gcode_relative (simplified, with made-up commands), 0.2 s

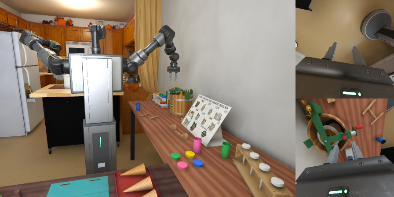R 185 -696 349, -1 0 -100, 9 100 0, 40. L 518 360 341, 0 0 -100, -88 -47 0, 48. Base. Camera -1263 37 519, 92 -31 -22, -31 -95 3

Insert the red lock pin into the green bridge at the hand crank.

T1 G91 G1 X-0.4 Y-0.7 Z19.1 A-0.2 B-0.1 C0.0 S39.7
